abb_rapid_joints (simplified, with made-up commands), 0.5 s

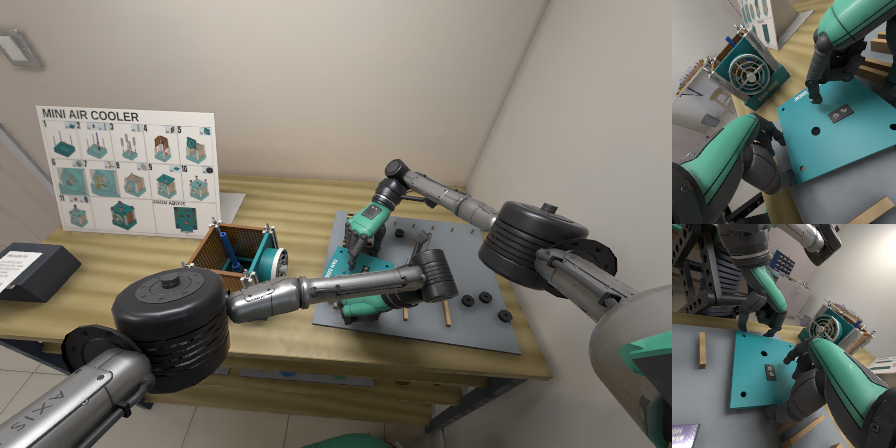R joints 64 26 -68 38 115 -102 -107, 473 -183 41, -29 18 -94, -43 85 29, 46, tips 13 4 124, 15 86 125, 6 44 74, -10 40 66, -22 40 59. L joints 65 -17 -97 69 45 -114 147, 355 -135 29, -1 0 -100, -51 -86 1, 23, tips 11 -20 124, 16 -73 125, 6 -43 69, -10 -40 61, -21 -39 55. Torso joints 311. Base. Head -14 41. Camera 108 -20 550, 69 -18 -70, -23 -97 1
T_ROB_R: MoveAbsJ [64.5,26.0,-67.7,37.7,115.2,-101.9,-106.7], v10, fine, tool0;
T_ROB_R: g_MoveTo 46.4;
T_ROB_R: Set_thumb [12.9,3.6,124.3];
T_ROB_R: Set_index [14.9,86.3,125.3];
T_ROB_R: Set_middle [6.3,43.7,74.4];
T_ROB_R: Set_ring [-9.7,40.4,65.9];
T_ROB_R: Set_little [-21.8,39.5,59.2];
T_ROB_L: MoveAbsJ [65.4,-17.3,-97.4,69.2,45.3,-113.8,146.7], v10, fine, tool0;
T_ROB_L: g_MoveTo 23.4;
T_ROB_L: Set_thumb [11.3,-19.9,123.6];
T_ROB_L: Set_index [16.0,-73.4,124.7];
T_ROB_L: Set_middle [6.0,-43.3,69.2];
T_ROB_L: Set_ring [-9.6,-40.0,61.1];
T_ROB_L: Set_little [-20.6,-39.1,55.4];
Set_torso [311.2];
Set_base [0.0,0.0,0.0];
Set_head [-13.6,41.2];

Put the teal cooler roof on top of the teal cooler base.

T_ROB_R: MoveAbsJ [63.9,28.6,-66.8,43.3,115.9,-101.5,-103.4], v50, fine, tool0;
T_ROB_R: g_MoveTo 32.6;
T_ROB_R: Set_thumb [19.6,15.5,124.1];
T_ROB_R: Set_index [15.0,86.6,125.2];
T_ROB_R: Set_middle [6.3,43.7,74.5];
T_ROB_R: Set_ring [-9.7,40.4,65.1];
T_ROB_R: Set_little [-21.7,39.6,58.7];
T_ROB_L: MoveAbsJ [66.7,-17.4,-96.2,69.6,46.0,-114.9,146.4], v30, fine, tool0;
T_ROB_L: g_MoveTo 37.9;
T_ROB_L: Set_thumb [14.7,-10.2,124.4];
T_ROB_L: Set_index [14.9,-83.4,125.3];
T_ROB_L: Set_middle [6.0,-43.3,69.0];
T_ROB_L: Set_ring [-9.9,-40.8,60.9];
T_ROB_L: Set_little [-21.0,-40.2,55.6];
Set_base [0.0,0.1,0.0];
Set_head [-13.5,41.2];
